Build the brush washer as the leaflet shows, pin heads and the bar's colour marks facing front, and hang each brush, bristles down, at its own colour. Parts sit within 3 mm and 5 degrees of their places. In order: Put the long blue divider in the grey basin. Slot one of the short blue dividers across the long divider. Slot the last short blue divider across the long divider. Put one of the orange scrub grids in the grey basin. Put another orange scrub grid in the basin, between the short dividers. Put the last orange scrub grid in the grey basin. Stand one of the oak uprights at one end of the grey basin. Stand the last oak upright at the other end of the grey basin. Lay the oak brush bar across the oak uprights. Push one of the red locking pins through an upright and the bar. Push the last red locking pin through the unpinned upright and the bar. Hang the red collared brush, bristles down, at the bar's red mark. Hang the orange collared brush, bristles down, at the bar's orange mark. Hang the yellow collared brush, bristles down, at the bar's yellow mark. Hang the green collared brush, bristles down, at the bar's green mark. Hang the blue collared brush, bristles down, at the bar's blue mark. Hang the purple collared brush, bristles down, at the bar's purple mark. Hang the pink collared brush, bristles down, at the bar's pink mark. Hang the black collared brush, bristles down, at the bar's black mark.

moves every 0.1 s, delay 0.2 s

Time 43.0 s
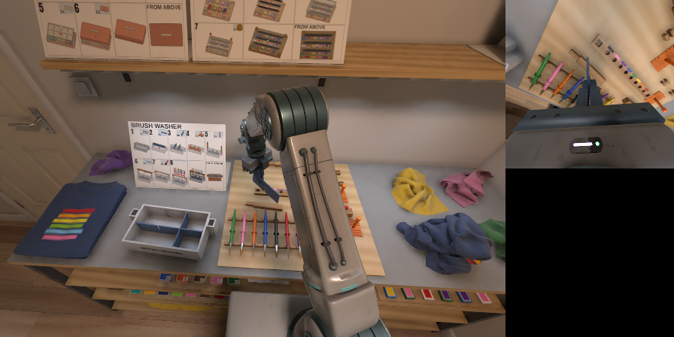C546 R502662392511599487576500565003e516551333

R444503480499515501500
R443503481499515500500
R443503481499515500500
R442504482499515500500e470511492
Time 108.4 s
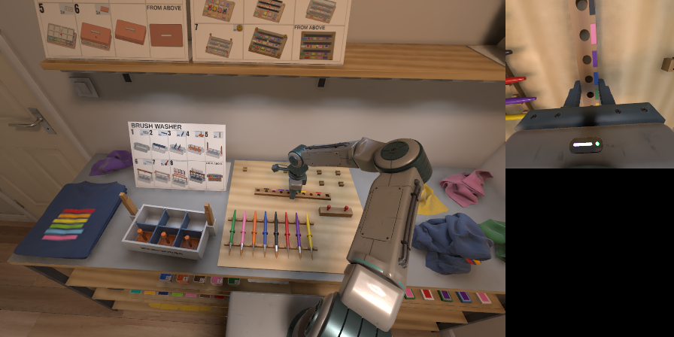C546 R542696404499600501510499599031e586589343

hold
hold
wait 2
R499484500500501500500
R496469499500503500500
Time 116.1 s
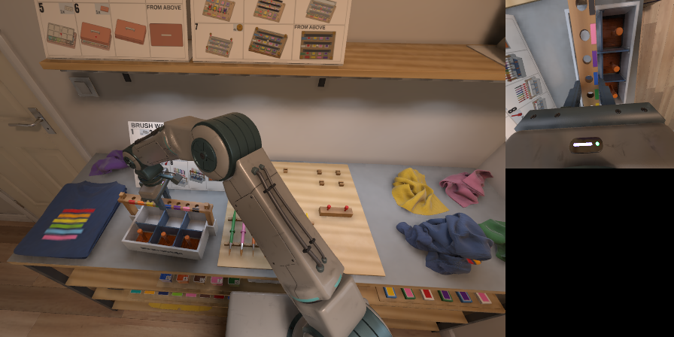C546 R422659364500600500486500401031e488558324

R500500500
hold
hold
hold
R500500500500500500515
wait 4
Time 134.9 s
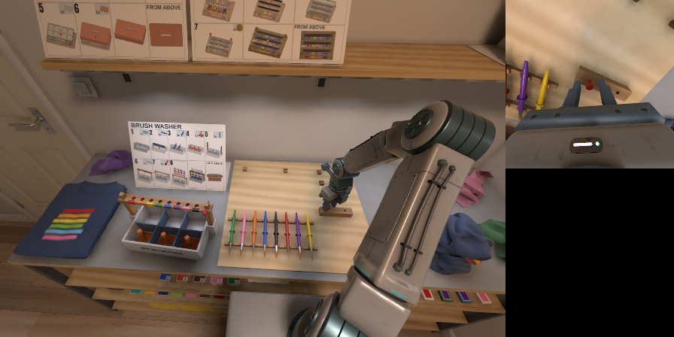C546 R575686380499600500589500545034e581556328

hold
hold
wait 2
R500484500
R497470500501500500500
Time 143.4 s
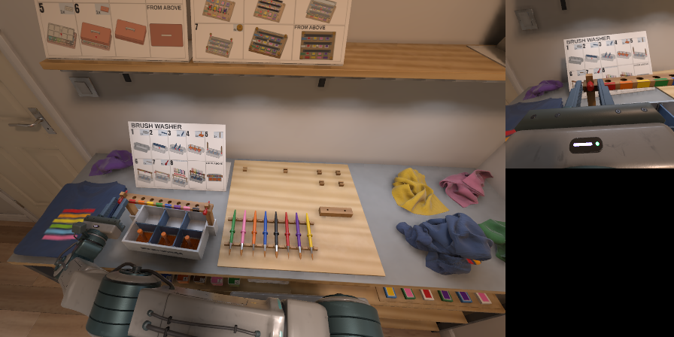C546 R384655366514500599599502486028e444609278

R499499496
R500500493
R502501483499500500500e501489492
R506501473497500500500
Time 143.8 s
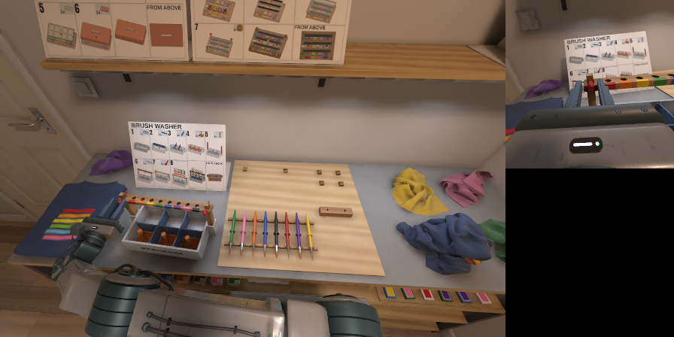C546 R383655365514500599599502486028e443609277

R515500475494500500500
R525501483491500500500
R529501491490501501500
R526501493491501501500
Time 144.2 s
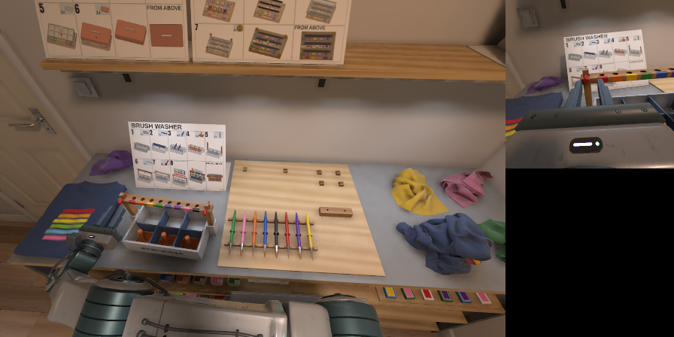C546 R386656357514503599599501486028e444602272

R516501495494501501500
hold
hold
R500500500
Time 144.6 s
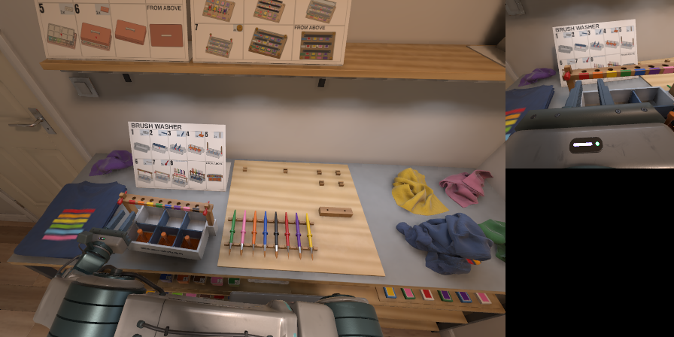C546 R395656353514515598599500486028e446588270

hold
R509502499497500500500
R524505497493500501500
R540507494488500501500
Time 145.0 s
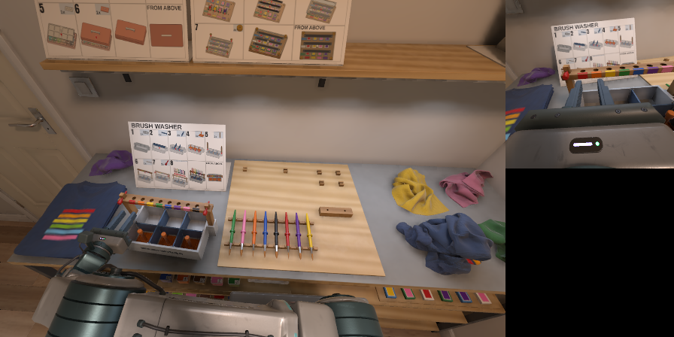C546 R396657353514515598599500485028e446588270

R551508492483500501500
R556509492481501501500
R558510493480502501500
R557509493479502500500
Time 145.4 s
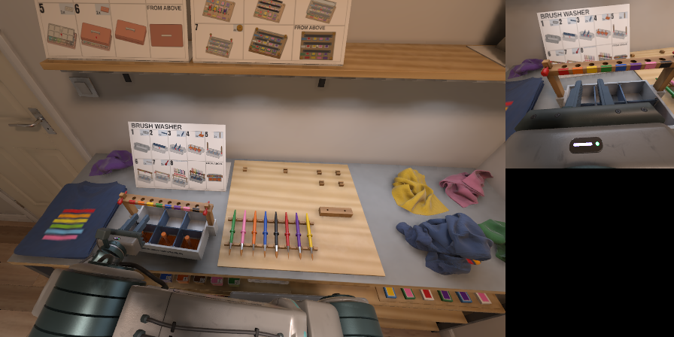C546 R409659351513530595599499486028e451574270

R556508494479502499500
R554507494479502499500
R553506494479503499500
R552505495479503499500
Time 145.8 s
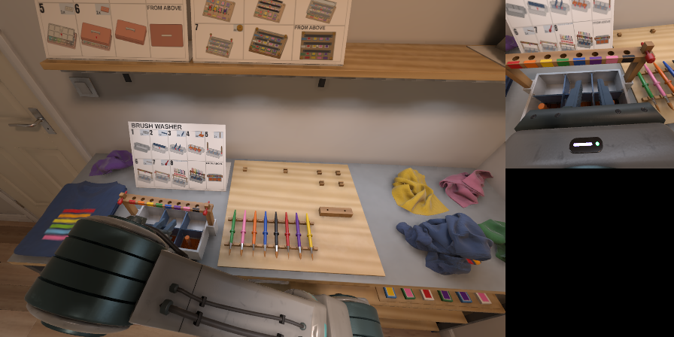C546 R429662348514551585599496486028e462556275

R551506497480502499500
R551506498480502499500
R550506498479502499500
R550507500479502500500
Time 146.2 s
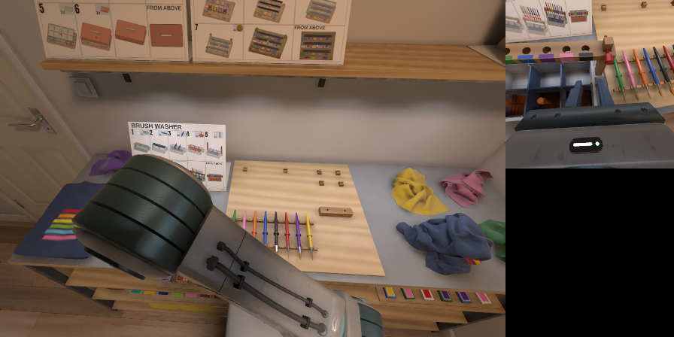C546 R450665346517573567598490485028e476544283

R549508501480501501500
R549509503480501502500
R548509504480501502500
R548510506480501503500
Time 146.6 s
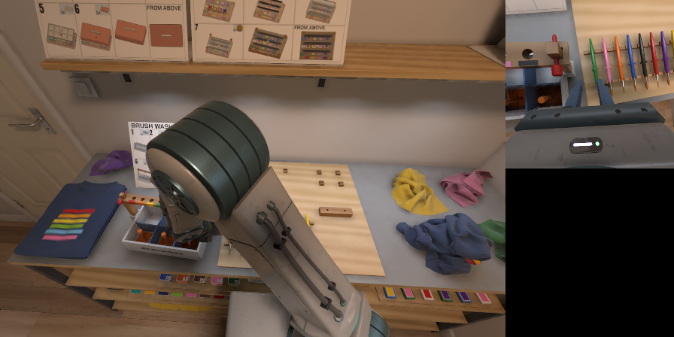C546 R472668346519589541598486487028e490537295

R546511507480500504500
R545512508480500505500
R545513510481500506500
R544514512481500507500
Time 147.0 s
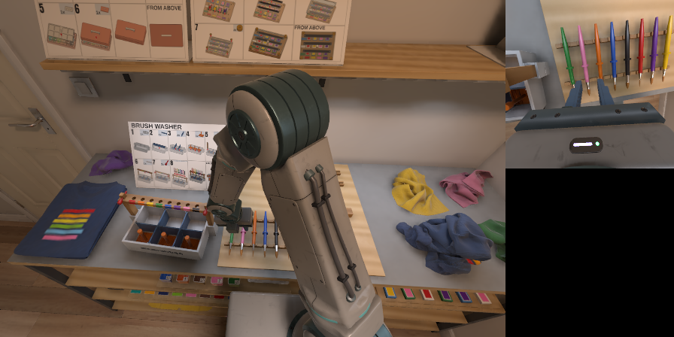C546 R491672348515598515599486489028e509535311

R544513513481500507500e567523539
R543512514480500507500
R543512515480500506500
R541511516481500506500
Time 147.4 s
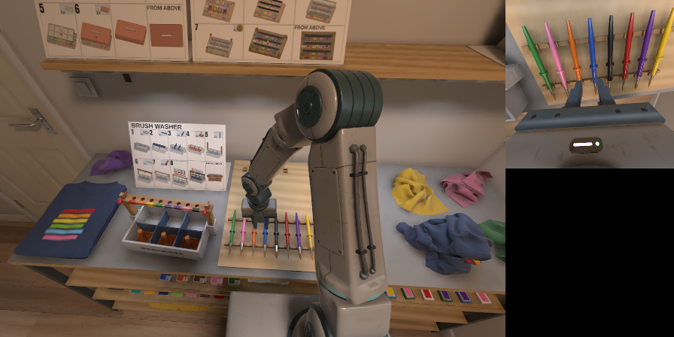C546 R508677353507599489599493492028e533541327

R538509517481500505500
R534507516483500504500
R526505513486500502500
R516503508491500501500
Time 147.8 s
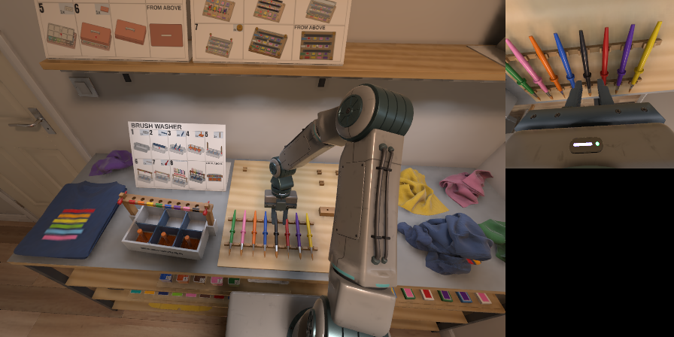C546 R524681359498593463600499493028e554554338

R507501503
hold
hold
hold
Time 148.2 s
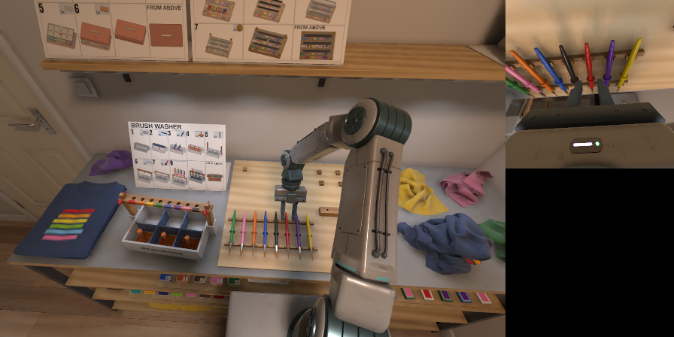C546 R531682363496587450600501493028e559563342

R500509498
R500518496
R499523494
R499521495
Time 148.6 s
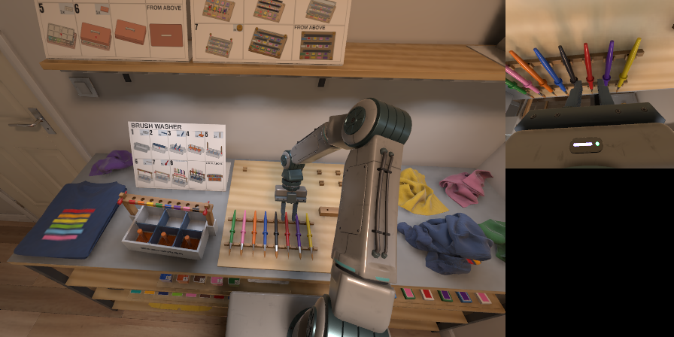C546 R532682363496587451600501493028e559563343

R500518495
R500516496
R500510497
hold
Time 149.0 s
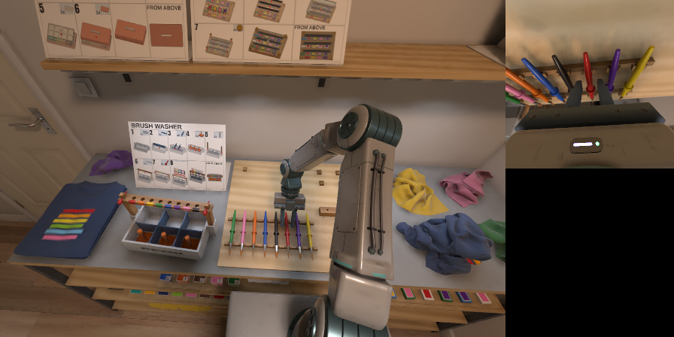C546 R531691361496587451600501493028e559568346

hold
hold
R500500500499500500472
hold
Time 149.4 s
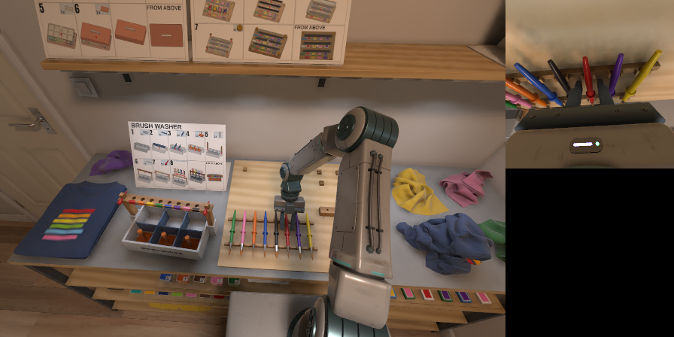C546 R531694360496587451600501493028e559570347

hold
hold
hold
hold
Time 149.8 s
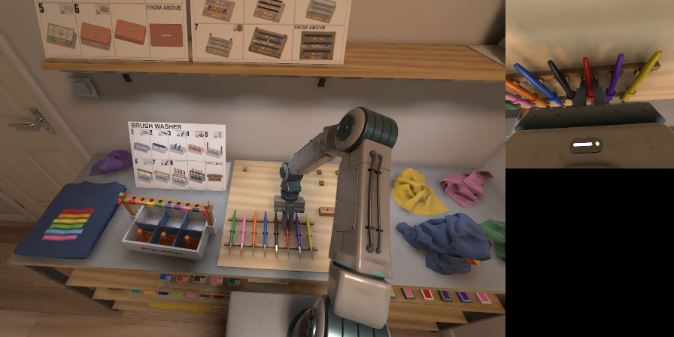C546 R531694360496587450600500493011e559570347

R500484500
R498469500501500500500e502477486
R491458499504500499500e498466479
R482459497506500499500
R470461497511500499500
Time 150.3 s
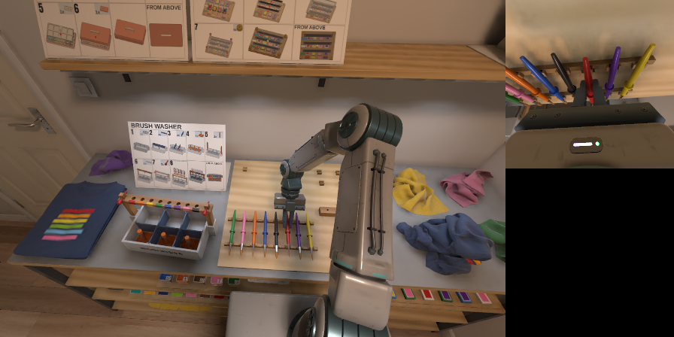C546 R531690360496587450600500493011e559565344

R461464496514500498500
R456467495516500498500
R454469495517501498500
R454470495517501498500
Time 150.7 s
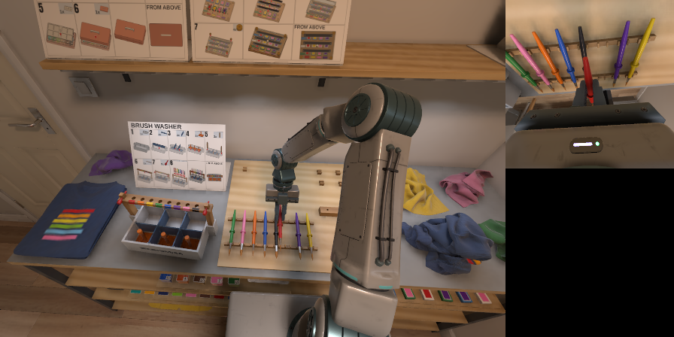C546 R523674359498592461600500493011e552549334

R453470495517501498500
R453470496517501498500
R452471498517500498500
R452471499517500498500
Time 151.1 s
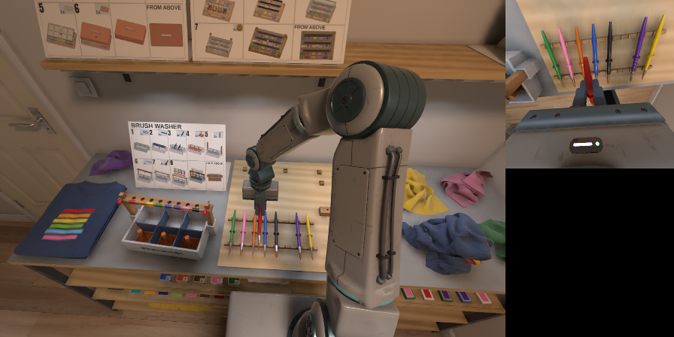C546 R502660357501599486600498492011e539536320

R450472500518500499500
R450473502518501499500
R449474502517501499500
R449476504517501498500e475499487
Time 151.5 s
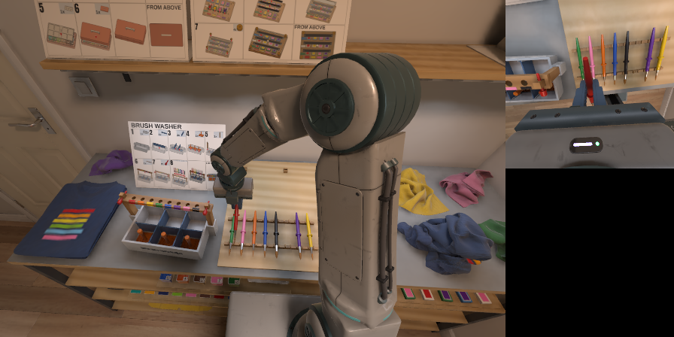C546 R483649356504599510600497491011e526529307

R448477505517501498500
R448477507517500498500
R447478508517500499500
R447479509517501499500
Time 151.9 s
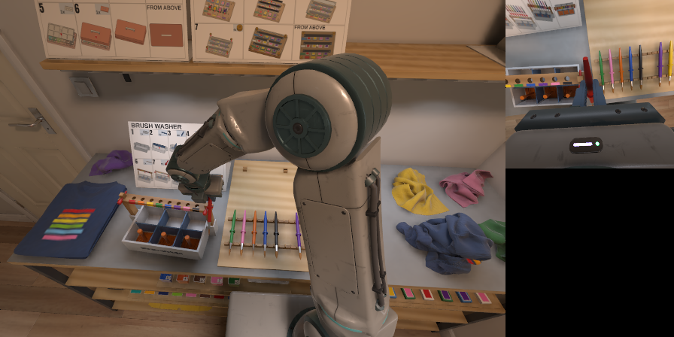C546 R462639357506594533599497489011e516528301

R446480509516501499500
R446481510516500499500
R447482511516500499500
R447482512516500499500
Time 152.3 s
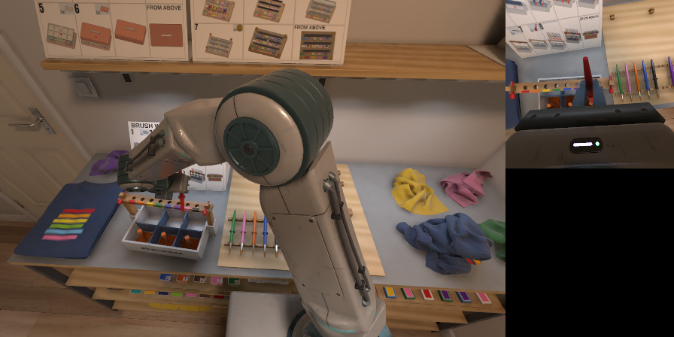C546 R444632360508586551599498487011e503532299

R446481512516500499500
R446482512517500499500
R446483511517500499500
R446489511516500499500
